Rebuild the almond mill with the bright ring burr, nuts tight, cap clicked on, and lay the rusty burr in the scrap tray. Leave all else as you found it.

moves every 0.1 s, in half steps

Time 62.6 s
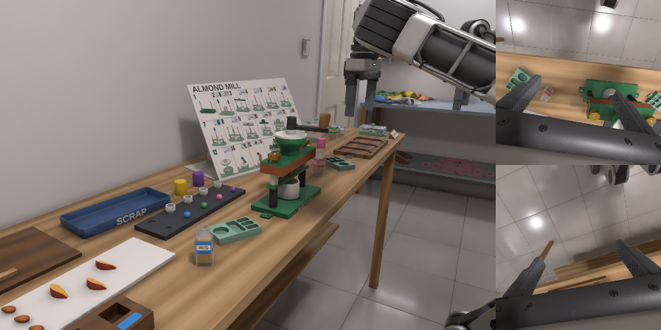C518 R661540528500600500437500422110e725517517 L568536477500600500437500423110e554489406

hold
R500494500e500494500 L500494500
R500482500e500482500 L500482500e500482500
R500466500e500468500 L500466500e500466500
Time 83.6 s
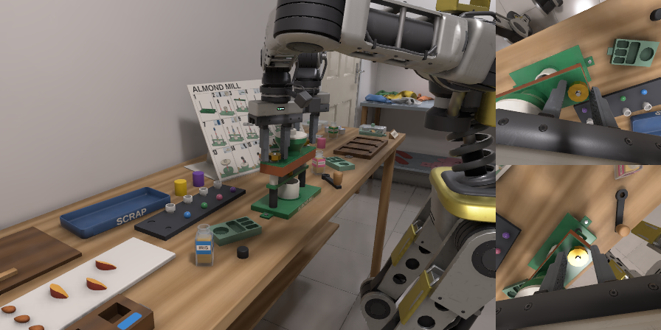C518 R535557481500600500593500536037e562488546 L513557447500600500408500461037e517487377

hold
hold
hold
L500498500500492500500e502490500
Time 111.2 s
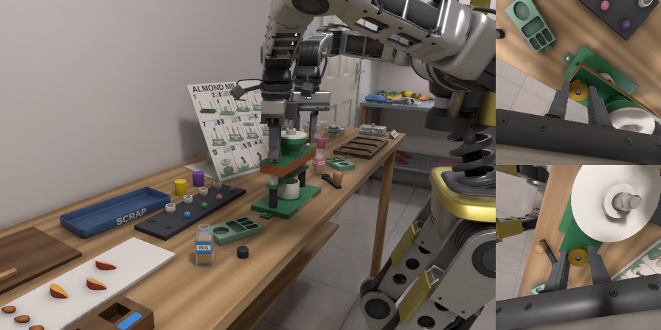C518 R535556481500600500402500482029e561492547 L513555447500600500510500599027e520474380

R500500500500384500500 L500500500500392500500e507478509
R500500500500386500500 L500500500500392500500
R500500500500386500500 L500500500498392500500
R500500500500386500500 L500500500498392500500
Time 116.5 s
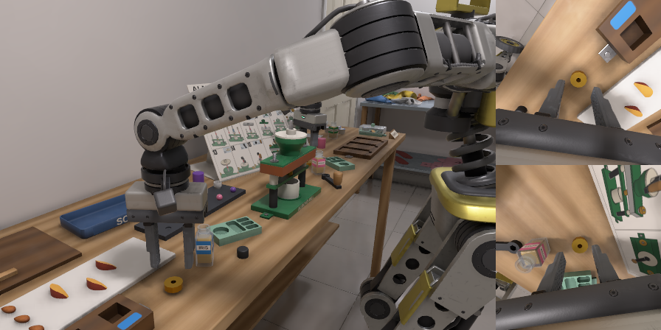C518 R547576533500600500453500588042e604503575 L468576375500600500400500505045e531497348

R504412437500470500500 L528420542500528500506
R505414419500462500500e455460486 L542436566500544500500
R506416413500458498500 L554452585500556498505
R506420415500458498500 L561460593500562498500
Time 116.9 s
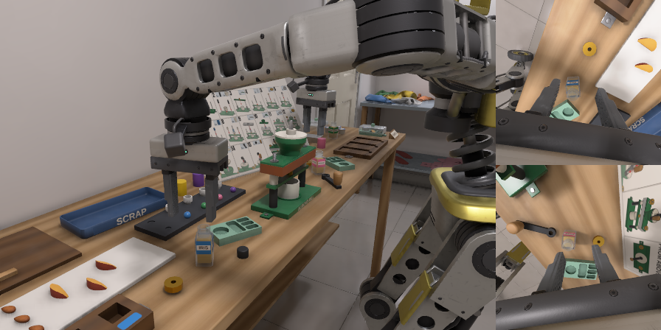C518 R549557518500600500431500573042e596495572 L476562388500600500406500535056e533492346

R507426421500460500500 L561460595500564500506e491476515
R506442439500470500500 L559458595500566500500
R502462460500480500500 L561460595500564498506
R500484480 L561460595500564498500
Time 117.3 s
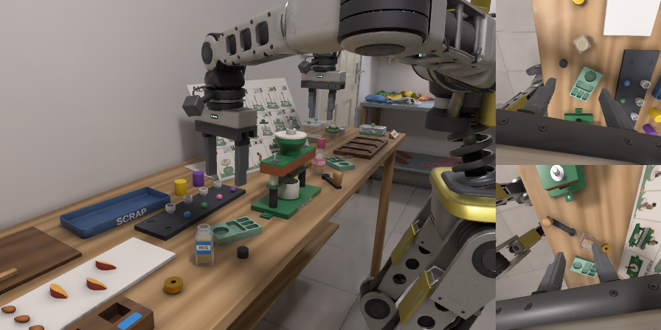C518 R550544505500600501417500555042e586488567 L489553408499600499433500574068e531487350

R499496494 L561458597502564498506
L561458595502564498500e475472551
L559460595500564500505e475466559
L559460595500562500500
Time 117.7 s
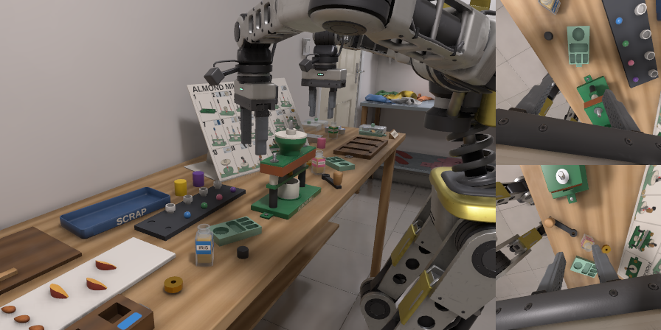C518 R550544504500600500416500554042e585488567 L502544429500600499476500597079e525481361

L559458595502562498506
L561458595502564498500
L561460595500564500505
L559466591500562500500
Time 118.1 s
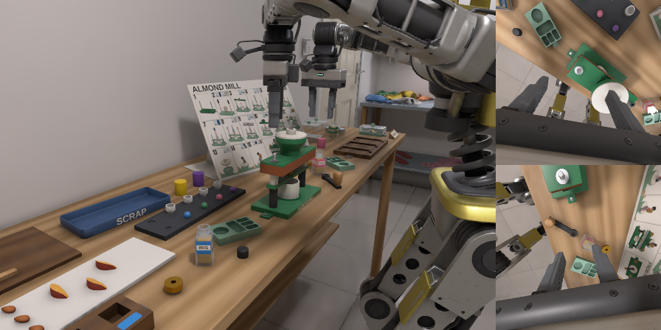C518 R550544504500600500416500554042e585488567 L515535450500600500523501597090e520475378

L554478585500556500500e492482583
L540516563502542498500e492500563
L524554538502526500500
L509578515
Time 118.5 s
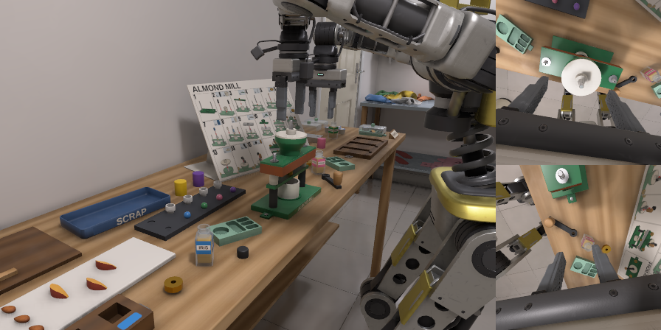C518 R550544504500600500416500554042e585488567 L524538463500600500553500585090e518475392

L502580504500502500503
L500564500
L500544500
L498522500
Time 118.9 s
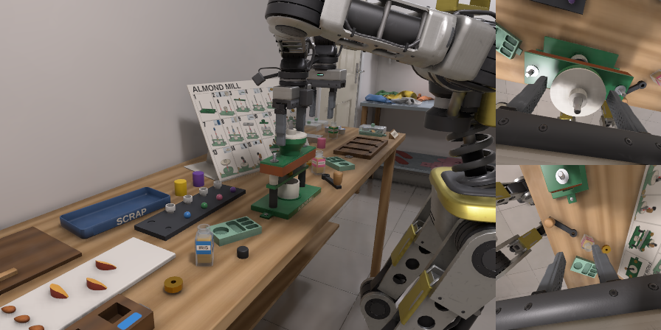C518 R550544504500600500416500554042e585488567 L524551464500600499554501584093e516482394

L500508498502500500460
L500500498502500500460
L500498500500500500460
L500498500500500500490
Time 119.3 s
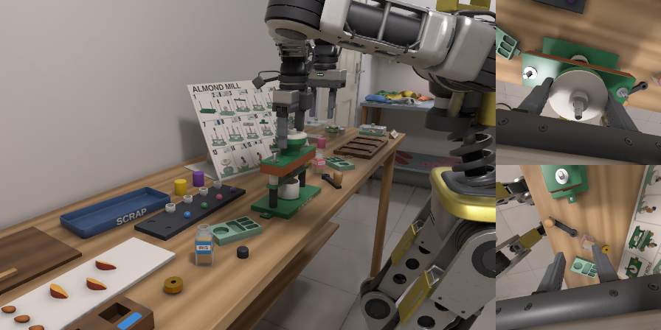C518 R550544504500600500416500554042e585488567 L524553464500600500554500584076e516482394

L500498500500500500490
L500498500500500500490
hold
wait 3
L500490500
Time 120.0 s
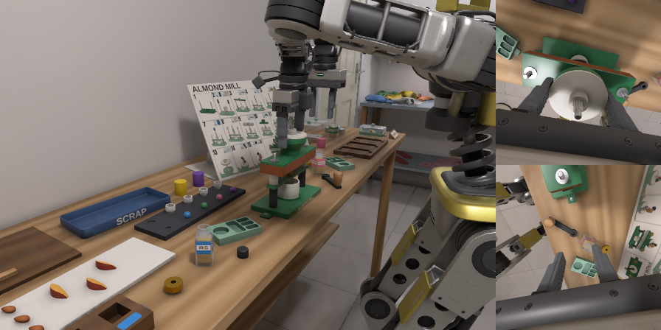C518 R550544504500600500416500555042e585488567 L524552464500600500554500584076e516482394

L500480500
L500468500
L500460500
L500450500
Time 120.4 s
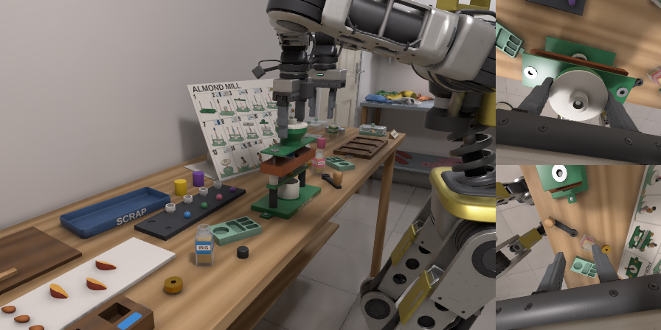C518 R550544504500600500416500555042e585488567 L524545464500600500554500584076e517480393

R500500498500500500503 L498440500
R493502489 L498428498
R482504474500500500509 L495424492
R467508451 L487440471
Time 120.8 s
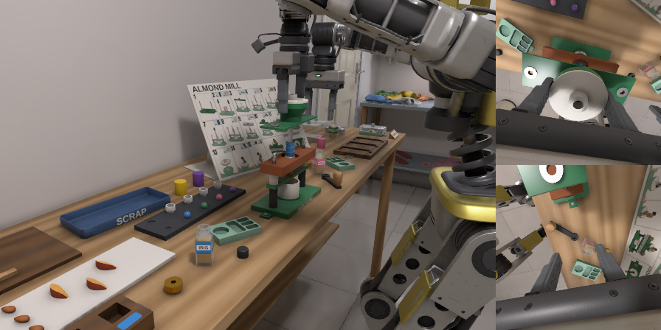C518 R548544501500600500416500554054e582488565 L524532463500600500554500584076e519473391

R453510430500500500510 L475462448
R446514419 L465484427e512500429
R444514415500500500509 L460496417e515506420
R446514419 L460502415
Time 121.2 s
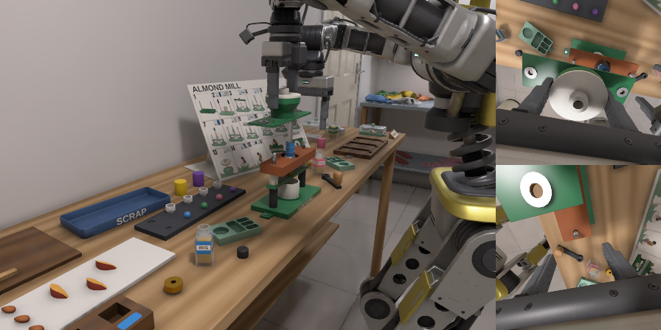C518 R536547482501600501416500554073e565488551 L516527447500600500554500584076e521473377

R451512424498500500503 L460502415
R463510443 L460504415
R477506464e479494464 L458504415
R488502483e490494483 L460502415
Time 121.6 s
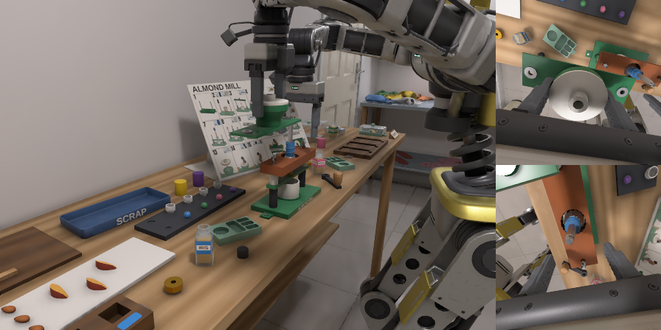C518 R529549472501600500416501554076e556488539 L507528428500600500554500584076e526478361

L460500417
L463500425
L468502435
L478500452
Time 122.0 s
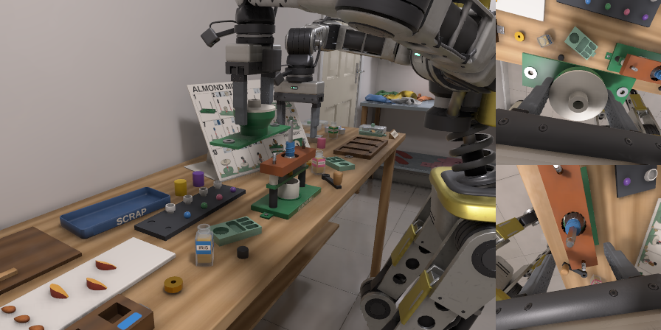C518 R529549471500600500416501554076e556488538 L501529414500600500554500584076e532482350

L487500471
L495498488
L498498498
hold
hold
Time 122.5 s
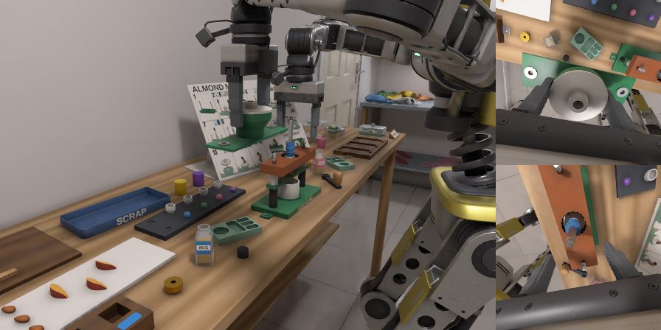C518 R529549471500600500416501554076e556488538 L499529410500600500554500584076e534483348

R500516500
R500534500
R502552500
R502558500
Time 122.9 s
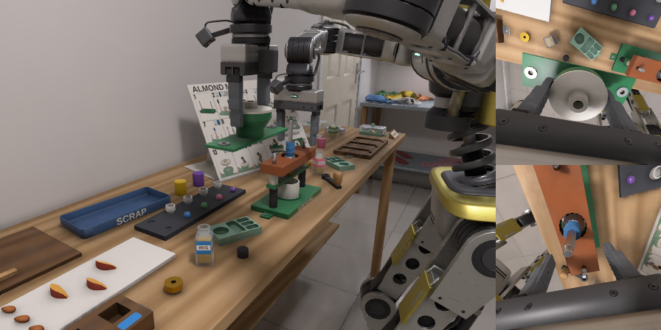C518 R529556471500600500416501554076e556492538 L499529410500600500554500584076e534483348

R500552500
R498536500
R500518500
hold
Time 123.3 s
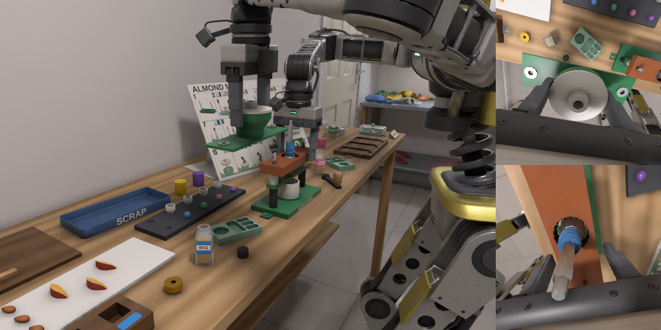C518 R529564471500600500416501554076e555496538 L499529410500600500554500584076e534483348

hold
R500500500500500500460
R500500500500500500460
R500500500500500500460
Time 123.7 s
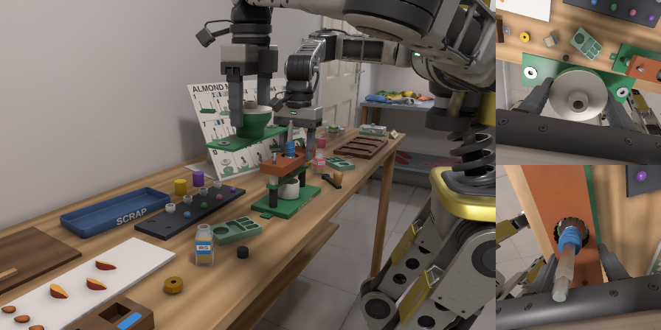C518 R529564471500600500416500554057e555496538 L499529410500600500554500584076e534483348

R500500500500500500490
R500500500500500500490
R500500500500500500490
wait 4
R500486500
R500468500
R500450498
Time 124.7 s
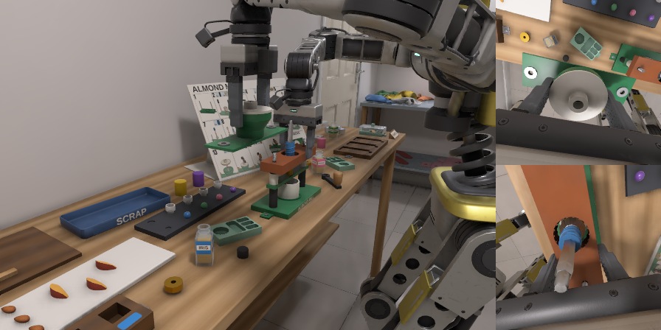C518 R529561471501600500416501554058e555495538 L499529410500600500554500584076e534483348

R500438500
R500432500
R500426500
R500422500
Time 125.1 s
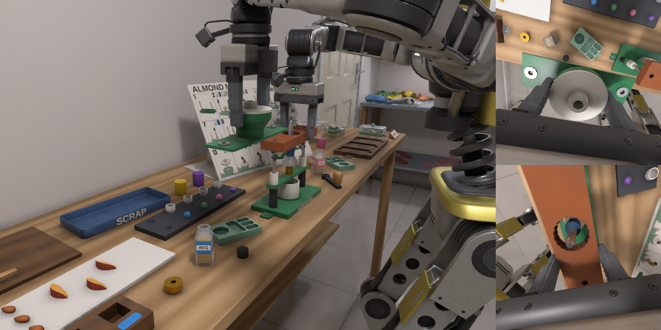C518 R529548472501600500416500554058e556488538 L499529410500600500554500584076e534483348

R500418498
R500430498
R500450498
R500474500
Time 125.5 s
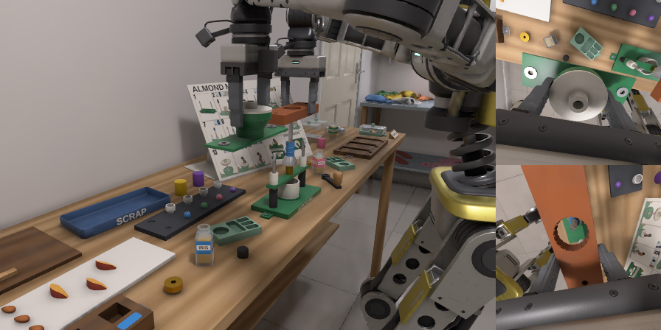C518 R529534471501600500416500554058e557481537 L499529410500600500554500584076e534483348

hold
R500496500
hold
R500494500
R500476500
R500452500
